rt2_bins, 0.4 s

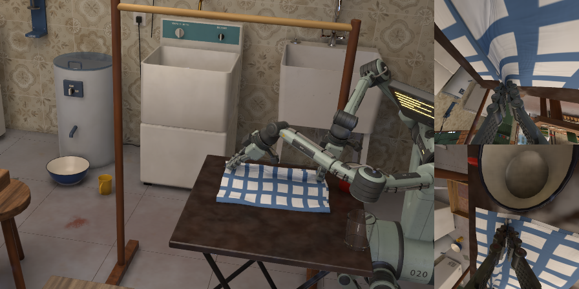R 467 169 816, 19 -25 -95, 0 97 -26, 3. L 771 167 812, 60 -29 -75, 0 93 -36, 3. Camera 584 1843 1664, 13 -90 -42, -98 -17 6

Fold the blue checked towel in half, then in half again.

0 128 118 123 152 126 128 242 129 122 123 159 130 128 246
